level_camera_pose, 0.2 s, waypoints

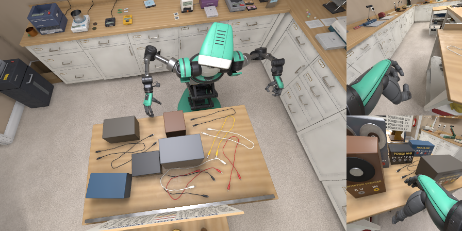R -178 1004 524, 42 88 -24, -47 -1 -88, 96, tips 15 -12 123, 21 106 124, 4 106 125, -13 107 122, -28 104 102. L 668 1013 636, -36 88 -32, -67 0 75, 14, tips 18 -26 107, 17 -67 108, 7 -43 74, -10 -41 66, -22 -39 59. Base. Camera 1110, -5 90 43, 100 5 0
R456751381542588476453499412096t500500500i500500500m500500500r500500500l500500500 L667753409464588468433500575014t500500500i500500500m500500500r500500500l500500500 B500500500

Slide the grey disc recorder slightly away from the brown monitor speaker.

Lm500501500 B500492500
